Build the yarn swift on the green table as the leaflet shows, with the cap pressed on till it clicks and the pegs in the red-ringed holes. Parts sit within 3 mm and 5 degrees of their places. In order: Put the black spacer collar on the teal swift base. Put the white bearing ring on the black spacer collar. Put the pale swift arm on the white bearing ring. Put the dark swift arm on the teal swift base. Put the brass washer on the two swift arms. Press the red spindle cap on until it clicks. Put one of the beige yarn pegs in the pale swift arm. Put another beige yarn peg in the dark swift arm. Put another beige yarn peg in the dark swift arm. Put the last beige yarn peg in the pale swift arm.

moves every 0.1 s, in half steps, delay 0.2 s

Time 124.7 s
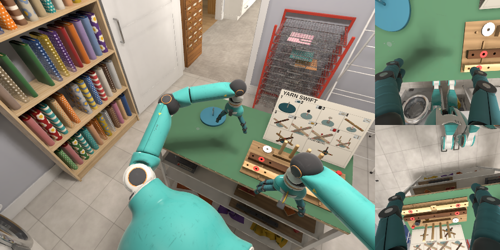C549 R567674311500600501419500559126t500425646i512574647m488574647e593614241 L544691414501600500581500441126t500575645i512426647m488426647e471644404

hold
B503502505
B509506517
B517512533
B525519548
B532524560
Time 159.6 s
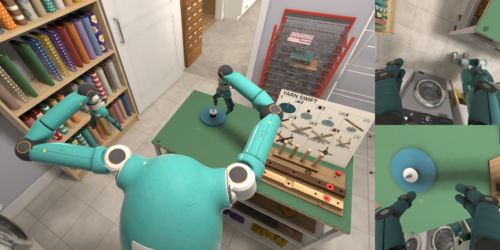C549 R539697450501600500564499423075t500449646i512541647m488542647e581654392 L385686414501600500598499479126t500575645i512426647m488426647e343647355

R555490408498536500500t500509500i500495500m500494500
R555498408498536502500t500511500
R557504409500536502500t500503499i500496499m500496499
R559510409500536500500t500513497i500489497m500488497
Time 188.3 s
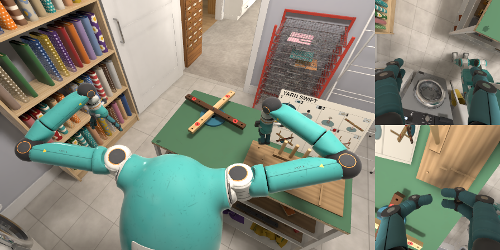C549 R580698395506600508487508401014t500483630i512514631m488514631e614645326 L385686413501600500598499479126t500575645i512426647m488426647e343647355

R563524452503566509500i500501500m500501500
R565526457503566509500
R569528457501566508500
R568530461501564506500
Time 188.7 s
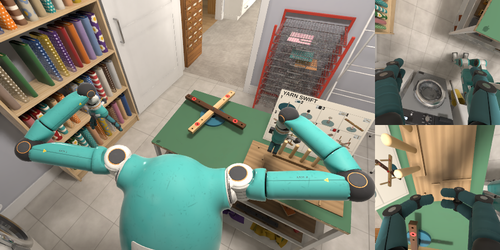C549 R595703383503600507436507423011t500485630i512514631m488513631e610643305 L385686414501600500598499479126t500575645i512426647m488426647e343647355

R569532466503564507500
R568532470503566509500
R570534474503566509500e493500482
R571538478503566509500e497504491
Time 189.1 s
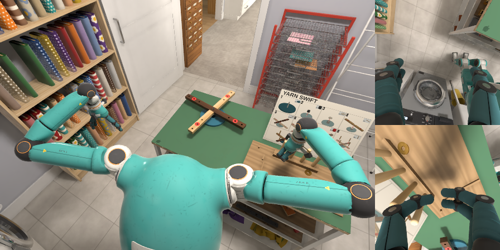C549 R609710375500600508407503462012t500485630i512514630m488514630e606640297 L385686414501600500598499479126t500575645i512426647m488426647e343647355

R572538484503564509500e502502502
R570538484503558509500e504502509
R561534487501544506500
R551530489501530504500
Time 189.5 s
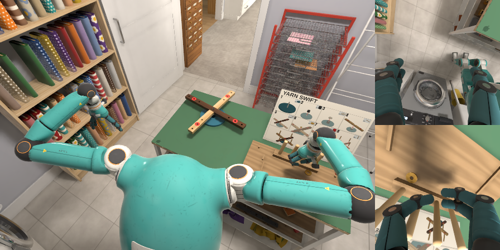C549 R625718371496599510401495510012t500485630i512514630m488514630e606641296 L385686414501600500598499479126t500575645i512426647m488426647e343647355

R538522493
R525514496
R511506498
hold
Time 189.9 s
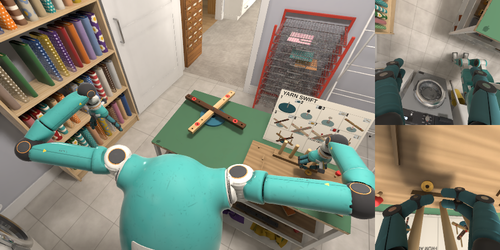C549 R635724369495599512404492528012t500485630i512514630m488514630e607641299 L385686414501600500598499479126t500575645i512426647m488426647e343647355

hold
hold
hold
R500518502504500499500
R497536504506500499500
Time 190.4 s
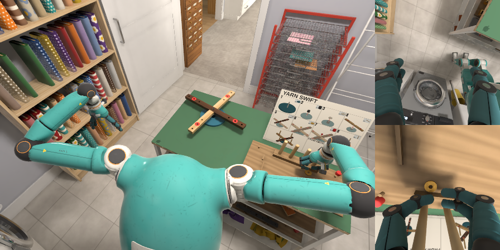C549 R635724369495599512404492527012t500485630i512514630m488514630e607641299 L385686414501600500598499479126t500575645i512426647m488426647e343647355

R498546502
R498542500502500500500
R500534500
R498524500
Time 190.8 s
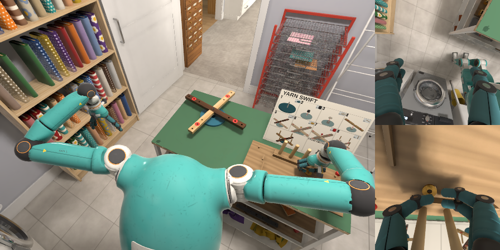C549 R635733370495599515404491527012t500485630i512514630m488514630e608642301 L385686414501600500598499479126t500575645i512426647m488426647e343647355

R496512499
R491504496
R487504494t500499501
R483502493e495502485
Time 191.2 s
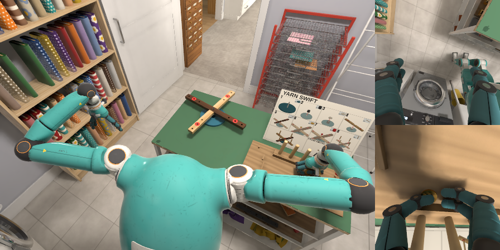C549 R635735370496599515404492527011t500486629i512514630m488514630e609642302 L385686414501600500598499479126t500575645i512426647m488426647e343647355

R483502493
R489502494
R494500497
R498496500t500498502
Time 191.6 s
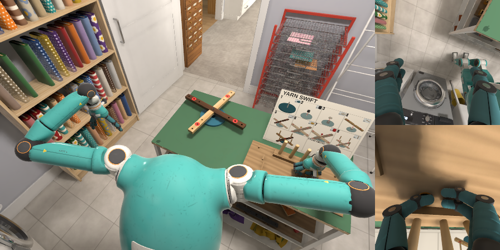C549 R631736368496599515404492527011t500486629i512514630m488514630e608642299 L385686414501600500598499479126t500575645i512426647m488426647e343647355

R498488500
R500482500t500499501
Rt500501499
R500496500t500501499
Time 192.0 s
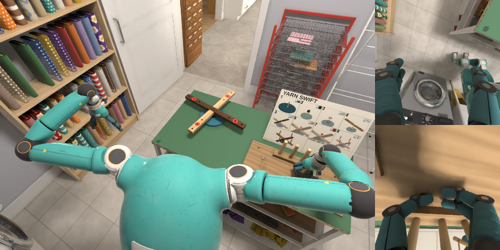C549 R631734368496599515404492527013t500484630i512514630m488514630e607642298 L385686414501600500598499479126t500575645i512426647m488426647e343647355

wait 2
R506488499494500499500t500492500i500509500m500509500
R513476498488500498500t500489500i500511500m500511500
R516468499484500499500
R516468499484500499500
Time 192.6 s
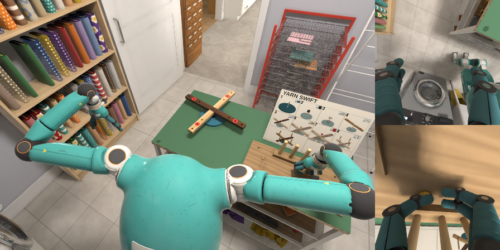C549 R631732368496599513404492527015t500484630i512515630m488515630e607642298 L385686414501600500598499479126t500575645i512426647m488426647e343647355

R514474499488500500500
R511482498
R506490499
R504494501
